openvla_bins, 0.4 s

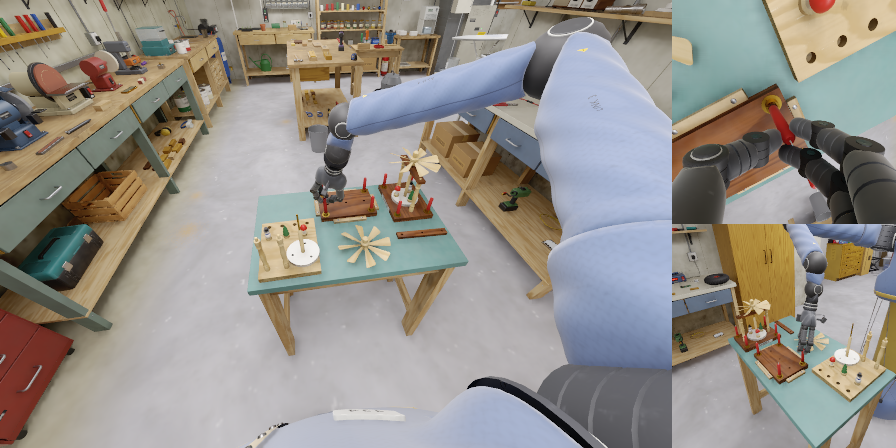R -39 -101 921, -17 43 89, -91 -41 2, 0, tips 0 -13 176, 15 15 178, -15 5 175. Base. Camera 698, 0 -70 -71

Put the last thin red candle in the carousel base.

129 134 134 126 124 132 0 128 128 128 128 128 128 128 128 128 128 128 128
